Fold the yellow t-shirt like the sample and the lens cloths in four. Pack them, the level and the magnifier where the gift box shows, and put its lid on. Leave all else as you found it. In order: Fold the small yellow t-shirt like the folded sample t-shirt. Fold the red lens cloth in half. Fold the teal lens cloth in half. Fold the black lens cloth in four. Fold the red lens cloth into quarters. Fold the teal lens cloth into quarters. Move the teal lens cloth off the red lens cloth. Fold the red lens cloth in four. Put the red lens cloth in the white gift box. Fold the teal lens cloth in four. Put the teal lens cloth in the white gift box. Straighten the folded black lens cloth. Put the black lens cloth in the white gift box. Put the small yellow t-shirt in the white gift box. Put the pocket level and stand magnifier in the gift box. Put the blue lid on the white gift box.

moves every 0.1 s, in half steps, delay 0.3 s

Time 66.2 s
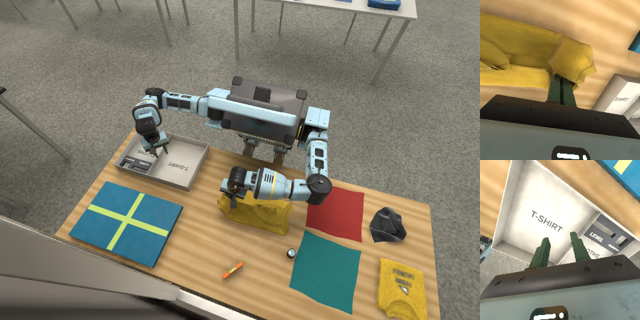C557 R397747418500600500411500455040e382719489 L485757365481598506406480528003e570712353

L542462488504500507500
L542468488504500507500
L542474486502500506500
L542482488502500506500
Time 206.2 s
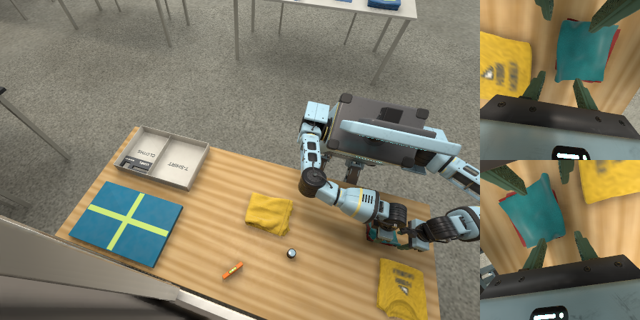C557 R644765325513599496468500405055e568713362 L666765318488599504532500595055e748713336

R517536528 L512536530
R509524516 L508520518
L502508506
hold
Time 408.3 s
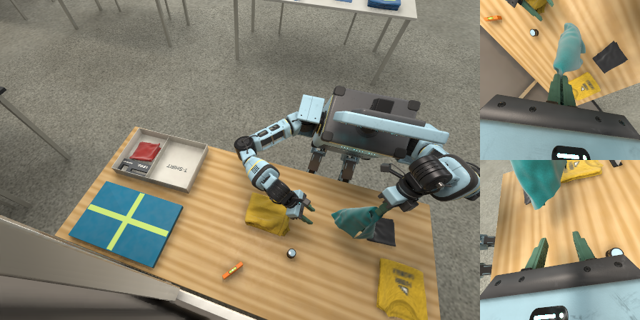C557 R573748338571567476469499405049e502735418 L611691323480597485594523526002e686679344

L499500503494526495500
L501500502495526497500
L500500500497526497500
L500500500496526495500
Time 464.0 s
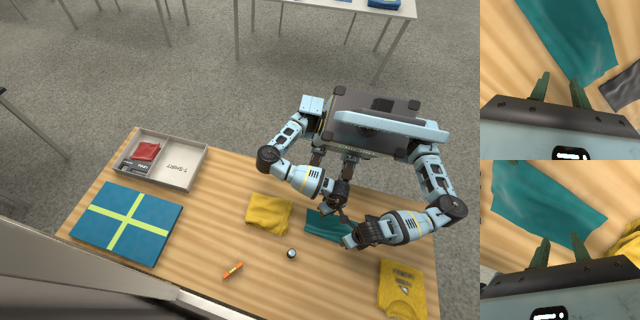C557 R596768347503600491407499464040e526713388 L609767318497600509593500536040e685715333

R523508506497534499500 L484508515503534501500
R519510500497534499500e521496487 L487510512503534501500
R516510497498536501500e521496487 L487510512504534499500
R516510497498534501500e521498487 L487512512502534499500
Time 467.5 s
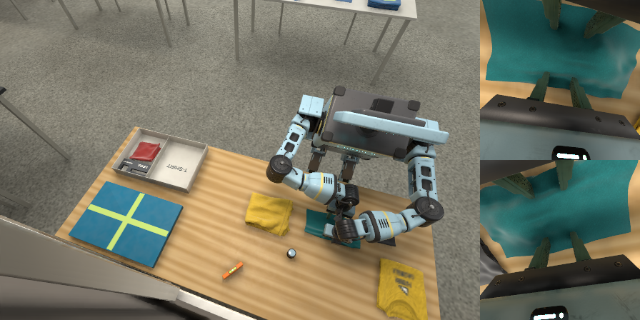C557 R607784348495599486405500531040e537719380 L600782326505599513595500469040e673724335

hold
hold
hold
hold
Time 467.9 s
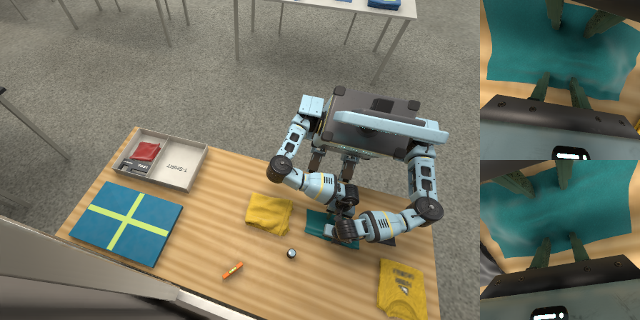C557 R607784348495599486405499531039e537719380 L600782326504599513595500469039e673724335

hold
R499504498499500498491 L500504500500500500491
hold
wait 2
R500504500502500499494 L502504499500502500495
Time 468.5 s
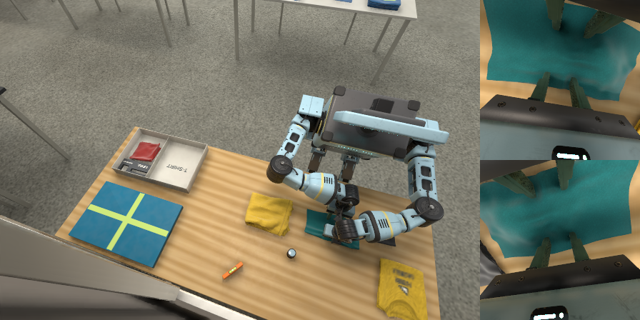C557 R607784348495599486405500531031e537719380 L600782326504599513595500469032e673724335

hold
hold
hold
R500504500500502500493 L500504500502500499492
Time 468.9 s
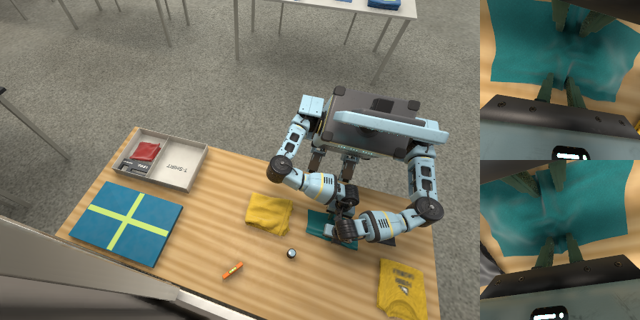C557 R607784348495599487405499531024e537719380 L600782326504599513595500468026e673724335

hold
hold
hold
R500504500499500498493 L500504500500500500493
hold
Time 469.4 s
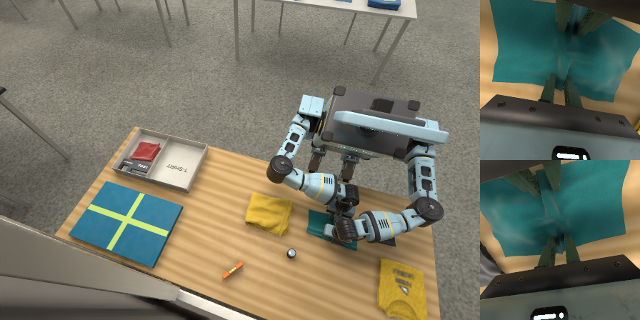C557 R607784348495599487405499531018e537719380 L600782326504599514595501468018e673724335

R500504500500500500500
hold
hold
R500504500500500500496 L499504498500500500495
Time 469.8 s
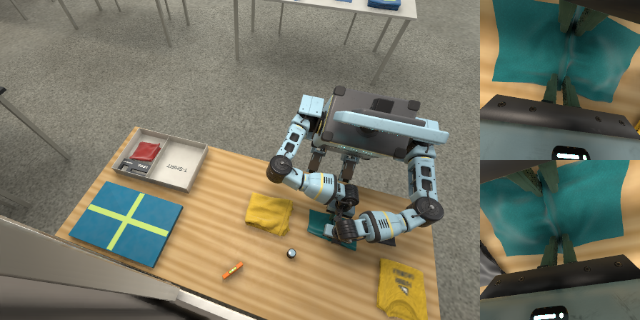C557 R607784348495599486405500531011e537719380 L600782326504599514595500469012e673724335

hold
R500504500500500500503
R500504500502500499495 L500506500
hold
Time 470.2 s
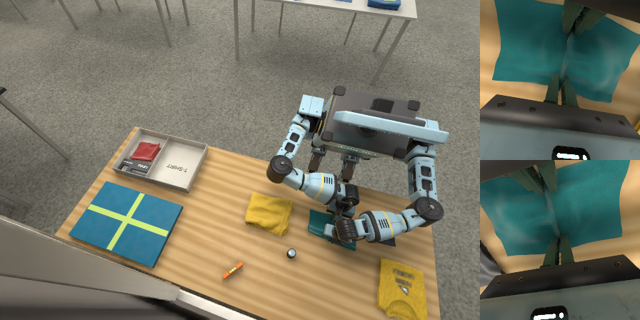C557 R607784348495599486405500531005e537719380 L600782326504599514595501469008e673724335

R498504501500500500500
hold
hold
hold
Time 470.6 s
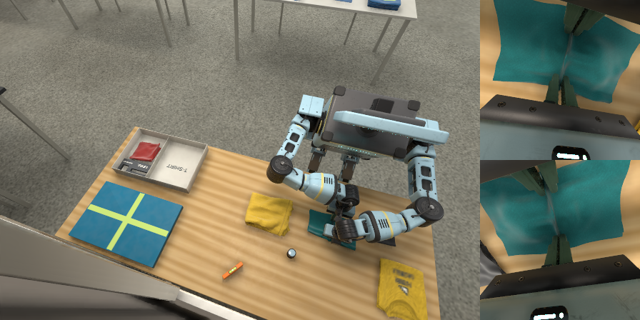C557 R607784348495599486405500531002e537719380 L600782327504599514595501469007e673724335

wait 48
R498496501 L501498497
R498488501 L501490497
R500476500e499478503 L499478498
R502466499 L500470500
R502464499 L500466500500500500495
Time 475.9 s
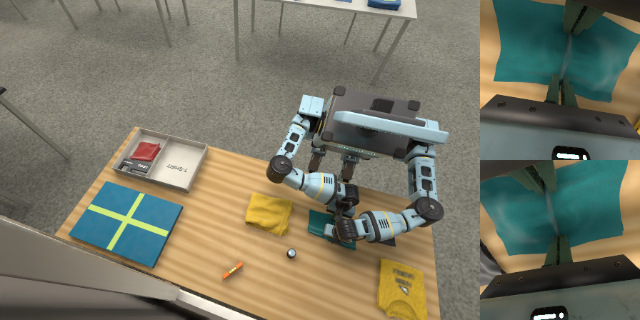C557 R607783348495599486405500531002e537719380 L600782326504599514595500469005e673724335

R501468502 L500468500
R498472501 L497472499
R500480500 L500482500
R500490500 L500490500
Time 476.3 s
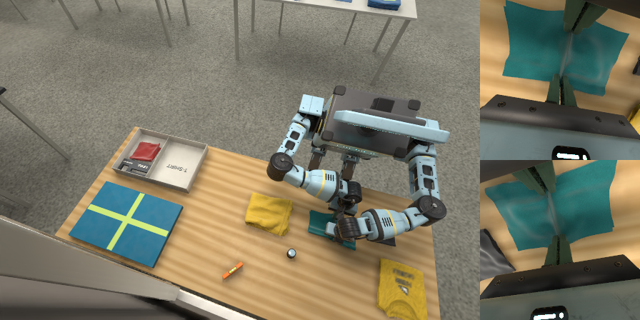C557 R607777348495599486405500531002e537715380 L600775326504599514595500469003e673721335

hold
R500500500
hold
hold
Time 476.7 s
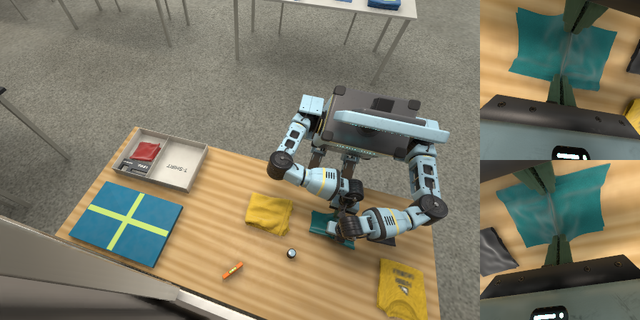C557 R607773348495599486405500531002e537712381 L600772326504599514595500469003e673719335

hold
L499502498
hold
L500502500
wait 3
R501486502500496500500 L502486499500496500500
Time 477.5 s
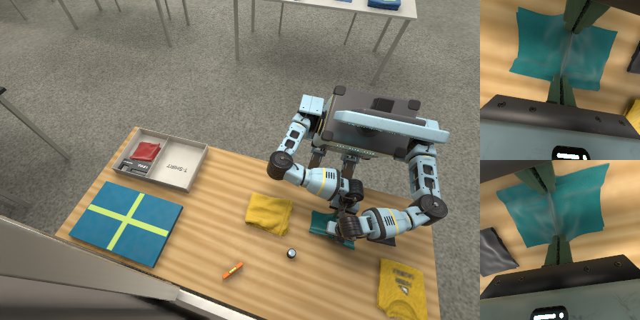C557 R607773348495599486405500531002e537712381 L600772326504599514595500469003e673719335

R499470503500494500500 L504472499500494500500
R497454503500492500500 L504454499498492501500e506466500
R497444503502488499500 L504444501499488498500
R497438505502486499500e497466509 L506436500499486498500
R497438505500486500500e497460511 L506438500500486500500
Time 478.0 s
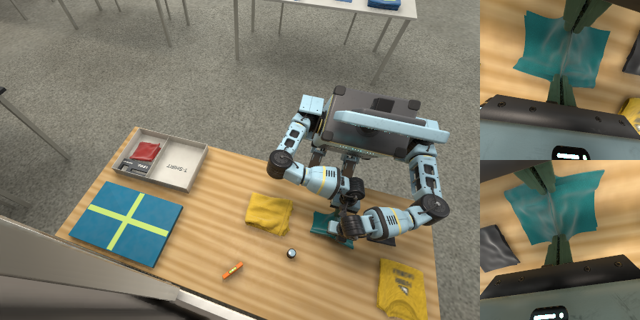C557 R607769348495599486404500528002e536711381 L600768326504599514596501471003e674718335

R495446506500482500500 L509446501500482500500
R493454504500476500500 L511454503500474500500
R490464503500468500500 L516462505500468500500
R489468504500464500500 L519468507500464500500
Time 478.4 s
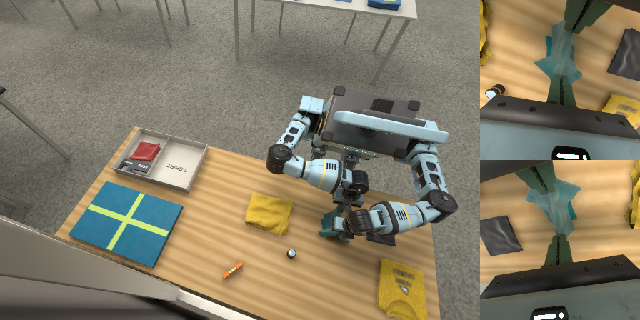C557 R606755349497599486402500518002e535704383 L602755327503599514598500482003e675710335

R489470504500464500500 L517470507500464500500
R489470505500464500500 L516470510500464500500
R489470504500464500500 L518470509500464500500e525478501
R489470504501462502500 L517470507502462499500e524472503
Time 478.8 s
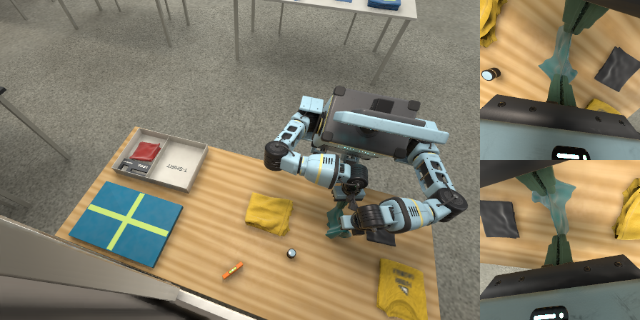C557 R604747350501599486400500494002e532701386 L605746328499599514600501506003e680706335

R489470505501462502500 L517470507502462499500
R489472504500464500500 L518472509499464498500
R490480501500464500500 L516478510499464498500
R492486496500464500500 L512486513500462500500
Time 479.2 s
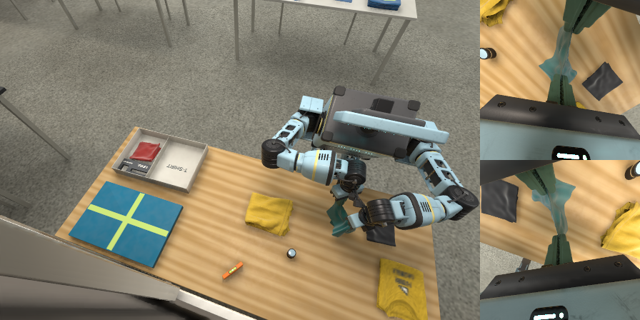C557 R602741351504599487406499466002e530701388 L609740330495599514594500534003e686701335

R494488495500464500500 L513488515500462500500
R494488495500462500500e497498503 L514488517500464500500
R492488494500462500500 L512488517500464500500
R492488494498464501500 L511488515500462500500e519480507
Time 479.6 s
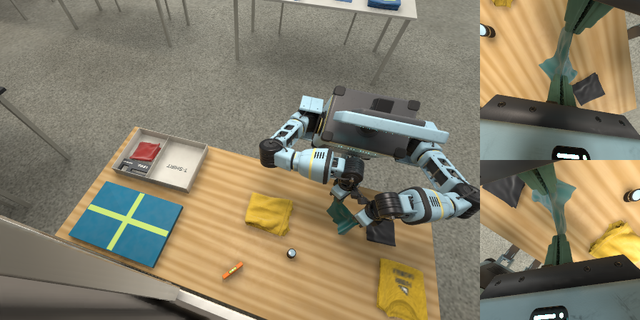C557 R600736350508599488419500441002e528701389 L612736333492599511581500559003e691698336

R494488494498464501500 L511488515500462500500e519478509
R494488495500464500500 L512486517500464500500e519478509
R494488495500464500500 L512488517502464499500
R492488496500464500500 L513488515502464499500
